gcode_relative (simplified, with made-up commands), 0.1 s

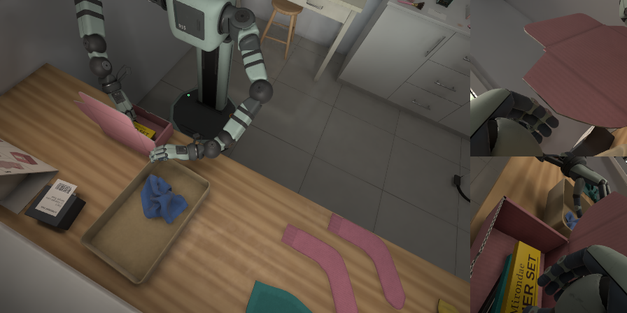R 553 -25 846, -1 0 -100, 47 88 0, 24, tips 13 21 105, 18 57 105, 3 58 105, -10 58 103. L 666 181 865, 53 -63 -57, -37 44 -82, 30, tips 13 -18 104, 18 -61 105, 3 -60 105, -10 -61 102. Base. Camera 920 528 1664, -45 -11 -89, -44 89 11

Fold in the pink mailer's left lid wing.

T1 G91 G1 X2.2 Y1.8 Z-6.0 A0.2 B-0.4 C1.1 S24.0
T2 G91 G1 X0.0 Y0.0 Z0.0 A0.0 B0.0 C0.0 S29.8
